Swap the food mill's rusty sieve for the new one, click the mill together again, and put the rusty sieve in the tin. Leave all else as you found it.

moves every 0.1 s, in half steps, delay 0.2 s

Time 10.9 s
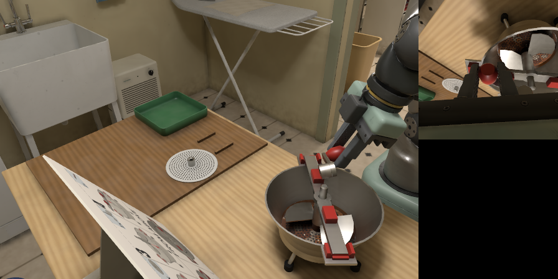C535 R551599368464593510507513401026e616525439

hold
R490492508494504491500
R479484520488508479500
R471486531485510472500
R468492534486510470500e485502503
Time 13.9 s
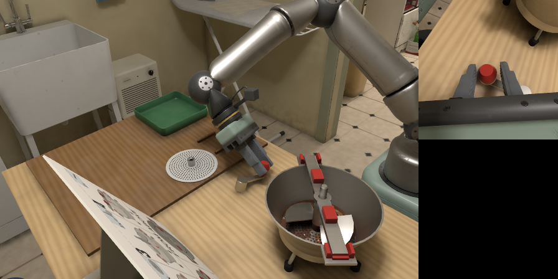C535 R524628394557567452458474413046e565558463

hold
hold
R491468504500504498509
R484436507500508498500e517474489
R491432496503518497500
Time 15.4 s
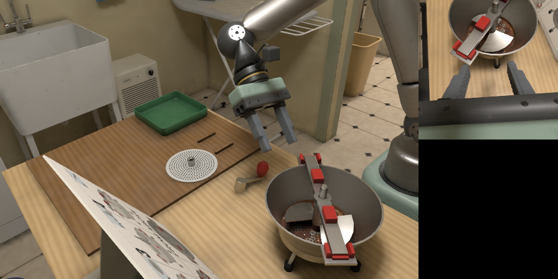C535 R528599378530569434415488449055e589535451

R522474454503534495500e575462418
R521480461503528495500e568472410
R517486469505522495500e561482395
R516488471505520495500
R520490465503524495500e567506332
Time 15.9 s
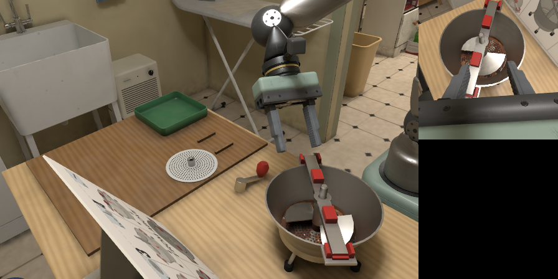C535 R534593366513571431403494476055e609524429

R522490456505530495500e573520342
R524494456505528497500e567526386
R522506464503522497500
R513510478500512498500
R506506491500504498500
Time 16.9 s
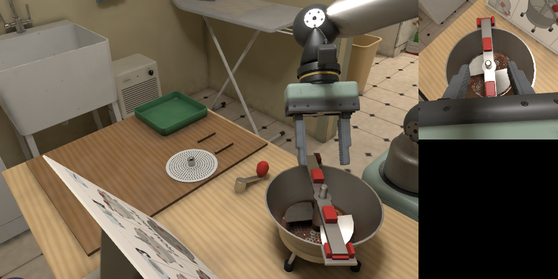C535 R541592354498574433400500504055e630529386

R500548480
R501548478500500502488
R500540480
R499526485
R499512494
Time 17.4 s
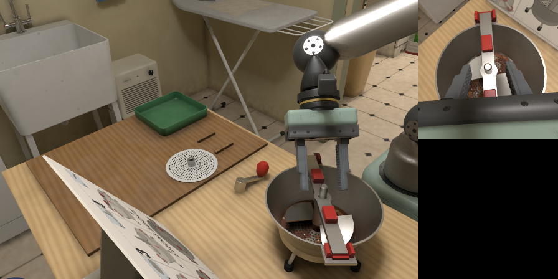C535 R541602349498574433400500503043e628528386

hold
R500500500
R500500498500500500460
R500500500500500500460
R500500500500500500460
R500500500500500500490
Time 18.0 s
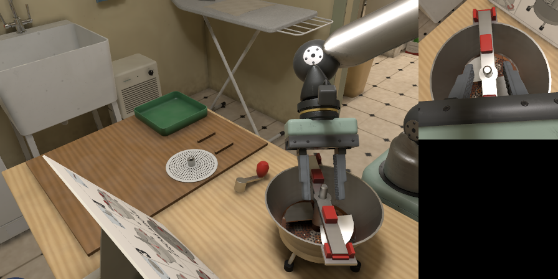C535 R541605347497574433400500503041e627528386

R500500500500500500490
R500500500500500500490
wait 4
R500492500
R500482500
R500464502500500500500
R500460500
R500458500
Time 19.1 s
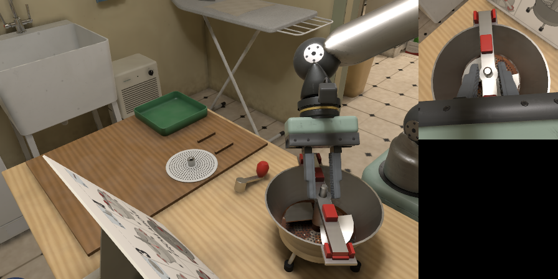C535 R541603347497574433400499503027e627529386

R500464500
R500478500
hold
hold
hold
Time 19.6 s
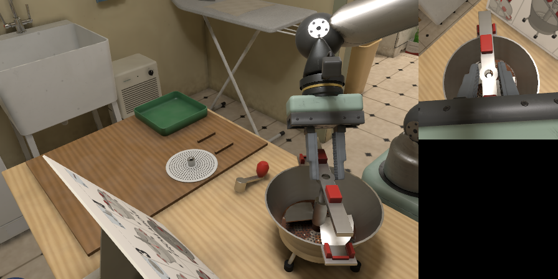C535 R541594347498574433400500503027e630529385

R472498518500510500500
R441500536500520500500
R420506548500524500500
R415514553500526500500
R410518556500528502500
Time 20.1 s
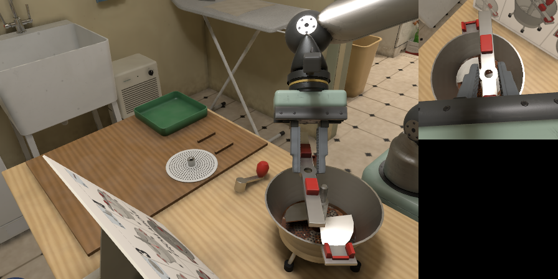C535 R532594353492574434401500513027e627528386

R412520557500528502500
R412520557500528500500
R410522556500530500500e436522464
R410524556500530502500e433528459
R412526557500528502500e430532465
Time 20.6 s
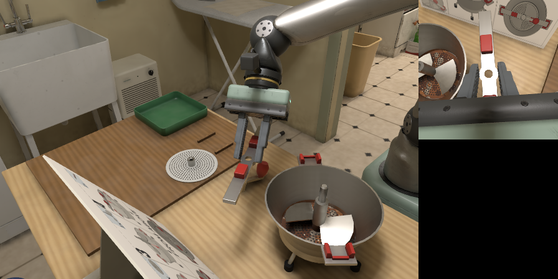C535 R509599369475574438407500537027e610529388

R412526559500528500500e428534472
R412526557500528500500e427536476
R412526557500528502500e428538481
R412528557500528502500e429542487
R414530557500528502500e432544492
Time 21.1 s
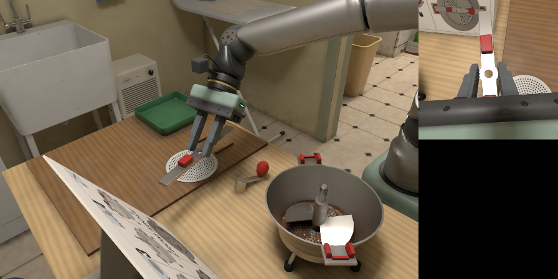C535 R485606385459574446420500560027e590538380

R414532557500530500500
R416532556500530500500
R416534556500528502500
R416536556502528502500e436554505
R419540554502528500500e436558505
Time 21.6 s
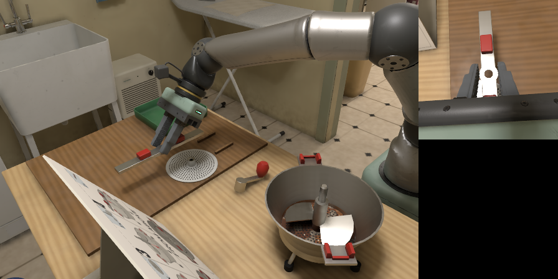C535 R462614401447574459439501579027e571549380

R429546546500522502500e440554512
R440548540500514502500e447550517
R464542523500508502500
R486534507500504500528
R498518502
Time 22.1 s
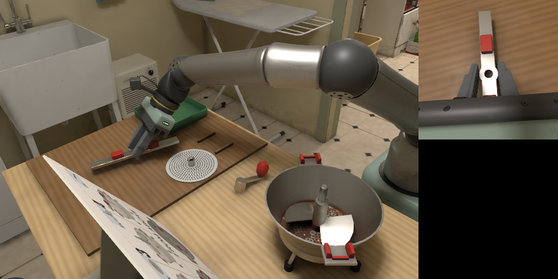C535 R443626414439574470456500590027e554564383

hold
hold
R500500498
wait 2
R524476495500498500495
R552452489500496500500
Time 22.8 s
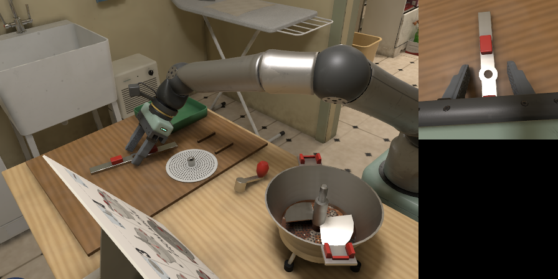C535 R442629414439573470456500590055e552566384

R573444475500490500500e560444478
R583456458500484500500e569444476
R589462449500482500500e576444479
R591464448500482498500e579444486
R589468446500480498500e582446491
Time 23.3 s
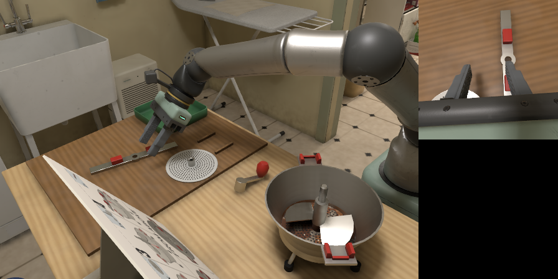C535 R456619409441573466450500587050e564555380

R590468444500480498500e584450498
R590470444500480498500e589452503
R590470444500480498500e591454507
R590470444500482498500e593458514
R592472442500482500500e594462520
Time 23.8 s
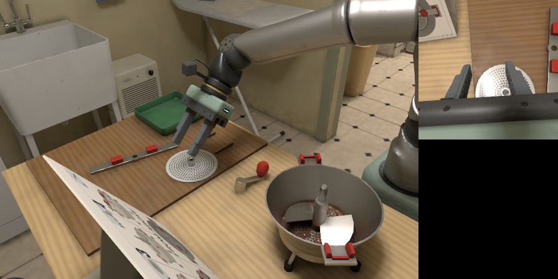C535 R481610394448573457436500577050e587540378

R592472442500480500500e593468522
R590472442500480498500e589478515
R590474442500480498500e586490500
R590476442500480498500
R592476442500480498500
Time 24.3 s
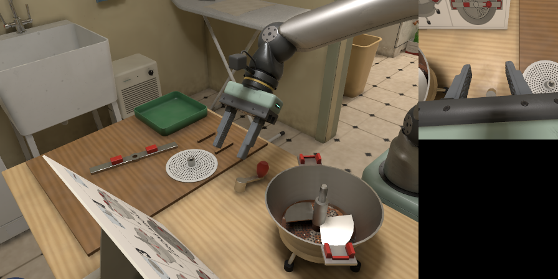C535 R505602378456574448424500564050e613531382

R593476440500482500500
R593476440500482500500
R590478442500480498500
R576486451500484498500
R559494462500490500500
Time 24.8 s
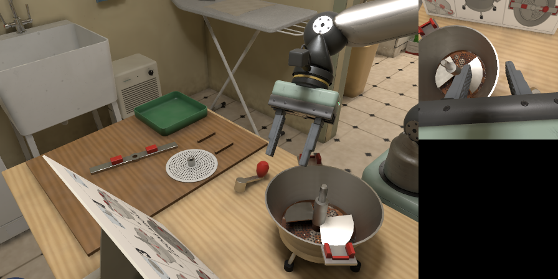C535 R530595361466574442414499550050e636535374

R534498477500494500500
hold
hold
hold
R495526487
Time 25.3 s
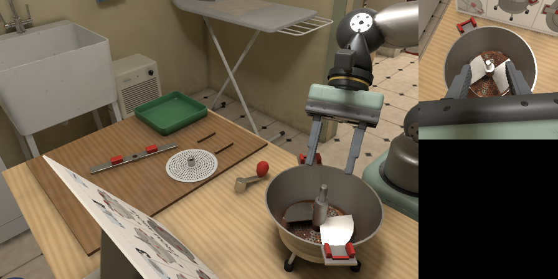C535 R542594353471574440410500543050e647540370

R491550476500500500476
R489552473
R492538480
R496522489
R498508498500500500500
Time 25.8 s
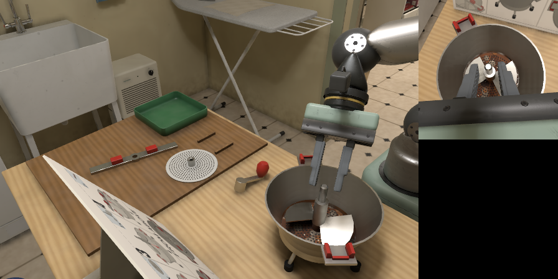C535 R541602349471574439410500543026e645539369

R500500500
R500498500500500500474
hold
hold
hold
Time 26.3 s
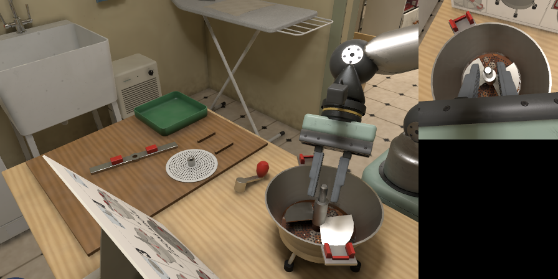C535 R540604347471574439410500543012e644539369

hold
hold
R500464500
R500428500
R500410500
R491406502
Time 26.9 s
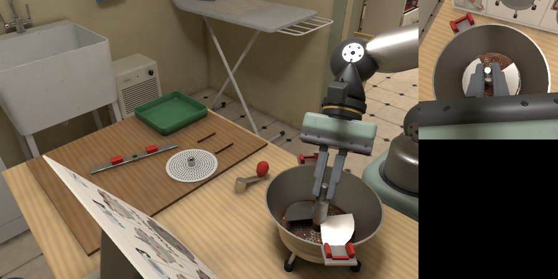C535 R540601347471574439410500543011e644540369

R463418512500504500500
R429438524500510500500
R405466531498514500500
R396490535498516502500
R396512535500516502500
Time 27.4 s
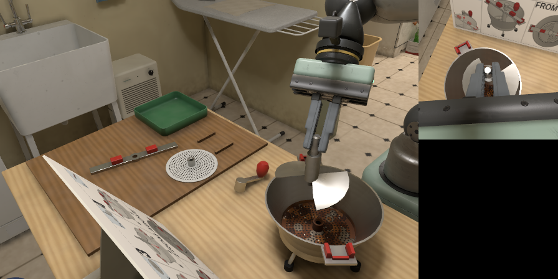C535 R532579350470575441411500546011e640537371

R399530534500516500500
R405548531500518500500
R416564529500518502500
R434582523500516502500
R449594518500516502500
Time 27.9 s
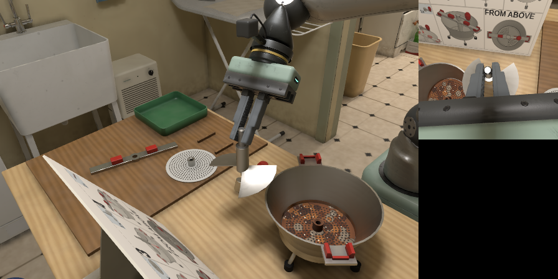C535 R505584360462575446419501558011e617533376

R471588510502512500500e465524470
R486572507502508500500e477520475
R495542503e489510485
hold
R502502500
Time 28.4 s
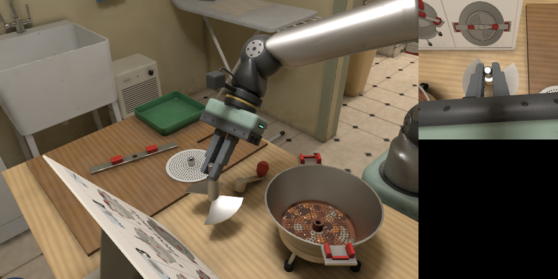C535 R493605364455574451426500568011e604538371

hold
R500504500
R500522500
R500540500
R502536500
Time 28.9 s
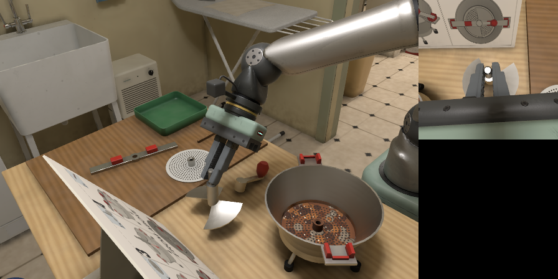C535 R493607364454574451427500568011e604538370

R502522500500500500539
hold
R500504500
hold
hold
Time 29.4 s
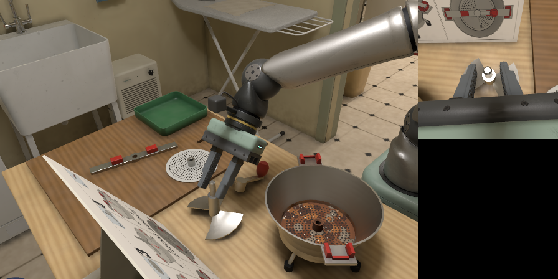C535 R493615364454574451427500568049e601540369

hold
R515472507500500500496
R532446511500498498500e542476523
R559442502505492495500e559476521
R575454485512486492500e571482513
R589462478514482491500e577490504
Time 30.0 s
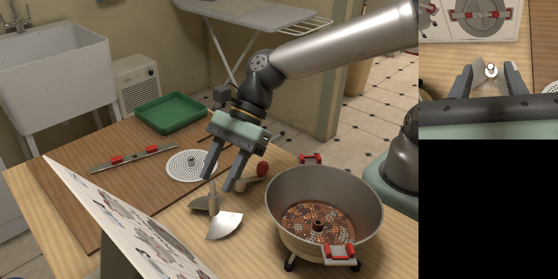C535 R497609366455574451426500568046e606537372

R592474471514480491500e575500494
R595484467514480491500
R595490465515482489500
R596500463515482489500
R592510462514482491500
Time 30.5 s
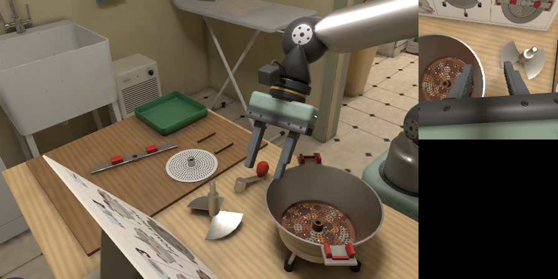C535 R520600359468583454417498555046e626535372

R572520470512486492500
R549528480508490493500
R525520489
R509506496
hold
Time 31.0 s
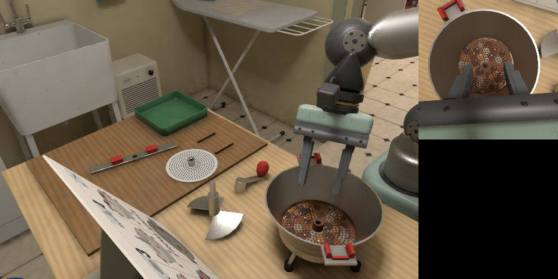C535 R540603351480590460410500544046e642540367

hold
R497526493500498500500
R496552489
R494566489
R496568491500500500487
